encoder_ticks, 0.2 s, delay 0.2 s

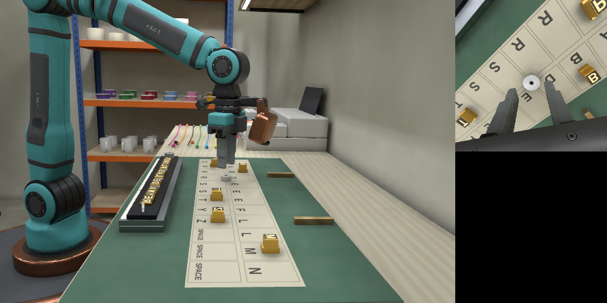R joints 8 0 115 0 65 6, 620 -83 60, 0 0 -100, 24 97 0, 37. Camera 777 -855 263, -19 96 -22, 98 20 3
2143,2048,3354,2046,2785,2113,37

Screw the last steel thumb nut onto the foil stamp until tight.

2143,2057,3369,2047,2762,2113,37
